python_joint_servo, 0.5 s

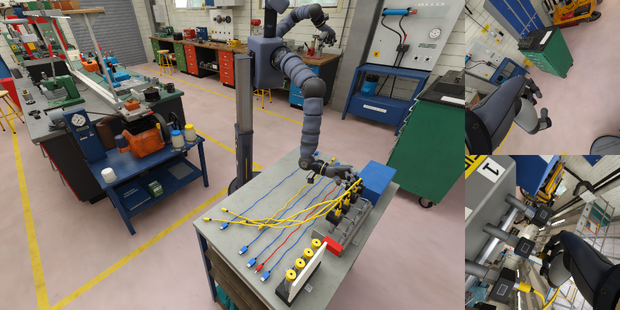R joints -32 86 -64 69 -42 -81 112, 135 -845 191, 5 -100 -6, 100 5 8, 0, tips 12 41 104, 18 61 108, 6 34 78, -10 43 56, -22 42 51. L joints 122 17 -81 113 88 -99 96, 411 -14 545, 0 -1 -100, -100 0 0, 13, tips 17 -27 106, 17 -67 107, 6 -43 74, -10 -40 66, -21 -39 60. Torso joints 896. Base. Camera -422 -1331 807, 13 80 -59, 98 -19 -4
right.servo_j([-0.555, 1.495, -1.123, 1.204, -0.737, -1.409, 1.956])
right.gripper.move(0.000)
right.move_thumb(0.012, 0.041, 0.104)
right.move_index(0.018, 0.061, 0.108)
right.move_middle(0.006, 0.034, 0.078)
right.move_ring(-0.010, 0.043, 0.056)
right.move_little(-0.022, 0.042, 0.051)
left.servo_j([2.127, 0.291, -1.416, 1.967, 1.541, -1.724, 1.669])
left.gripper.move(0.013)
left.move_thumb(0.017, -0.027, 0.106)
left.move_index(0.017, -0.067, 0.107)
left.move_middle(0.006, -0.043, 0.074)
left.move_ring(-0.010, -0.040, 0.066)
left.move_little(-0.021, -0.039, 0.060)
torso.move(0.896)
base.move(0.000, 0.000, 0.000)

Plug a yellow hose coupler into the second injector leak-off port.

right.servo_j([-0.544, 1.452, -1.121, 1.165, -0.760, -1.381, 1.951])
right.move_thumb(0.022, 0.065, 0.083)
right.move_index(0.026, 0.029, 0.081)
right.move_middle(0.006, 0.033, 0.085)
right.move_little(-0.021, 0.041, 0.052)
left.servo_j([2.128, 0.291, -1.415, 1.965, 1.542, -1.724, 1.668])
left.move_middle(0.006, -0.043, 0.075)
torso.move(0.895)
base.move(0.000, 0.000, -0.001)
